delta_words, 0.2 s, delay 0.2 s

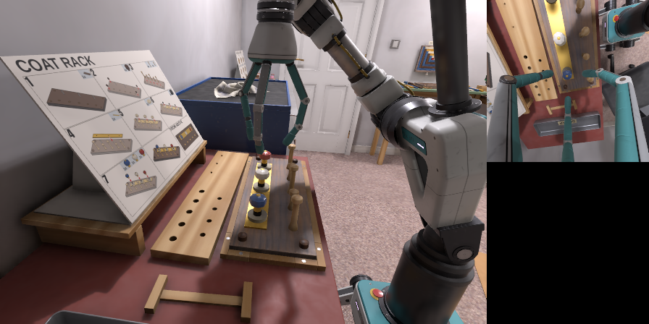R 50 172 470, 0 100 -1, 65 -1 -76, 69, tips 0 -41 199, 35 21 199, -36 21 199. Base. Camera 362, 1 42 91, 100 -3 0

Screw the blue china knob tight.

R up 5 away 2 tipaway 0 open 1t500500500i500500500m500500500 B500500500
